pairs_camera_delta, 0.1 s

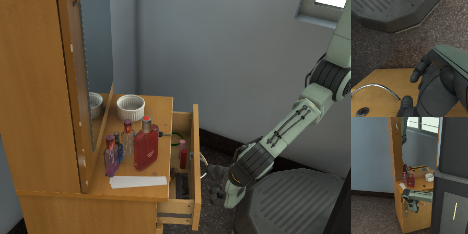R 102 192 1249, -64 -5 76, 36 86 35, 18, tips 22 30 129, 23 82 130, 8 52 90, -13 49 80. Camera 967, 5 -79 -61

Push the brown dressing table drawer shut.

position x=-1 y=+15 z=+12 grip=+1 thumb thumb_x=+0 thumb_y=+0 thumb_z=+0 index index_x=+0 index_y=+0 index_z=+0 middle middle_x=+0 middle_y=+1 middle_z=+0 ring ring_x=+0 ring_y=+0 ring_z=+0
